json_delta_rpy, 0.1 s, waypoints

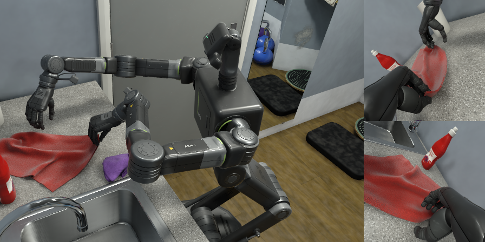R 662 -152 981, 1 1 -100, 53 85 1, 46, tips 15 16 124, 21 77 126, 4 78 125, -13 78 122, -28 80 109. L 477 -33 983, 21 -1 -98, -98 4 -21, 0, tips 15 -35 125, 22 -51 126, 4 -49 126, -13 -47 122, -28 -49 109. Base. Camera 483 992 1920, -23 -74 -64, -97 23 9

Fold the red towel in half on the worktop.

{"right": {"position": {"x": 4.8, "y": 6.8, "z": -43.4}, "rotation": {"roll": 2.2, "pitch": -1.3, "yaw": 5.2}, "grip": 0.47, "thumb": {"thumb_x": 0.1, "thumb_y": -0.7, "thumb_z": 0.1}, "index": {"index_x": 0.0, "index_y": 0.2, "index_z": 0.0}, "middle": {"middle_x": 0.0, "middle_y": 0.1, "middle_z": 0.0}, "ring": {"ring_x": 0.0, "ring_y": -0.2, "ring_z": 0.0}, "little": {"little_x": 0.1, "little_y": -0.1, "little_z": 0.0}}, "left": {"position": {"x": 0.9, "y": -0.1, "z": -0.2}, "rotation": {"roll": 0.0, "pitch": 0.0, "yaw": 0.1}, "thumb": {"thumb_x": 6.5, "thumb_y": -45.0, "thumb_z": -27.2}, "index": {"index_x": -4.6, "index_y": 27.7, "index_z": -15.2}, "middle": {"middle_x": 1.1, "middle_y": 14.8, "middle_z": -8.5}, "ring": {"ring_x": 0.0, "ring_y": -0.7, "ring_z": 0.0}, "little": {"little_x": 0.1, "little_y": 0.0, "little_z": 0.0}}, "base": {"forward": 0.0, "left": 0.2, "turn_left": 0.0}}
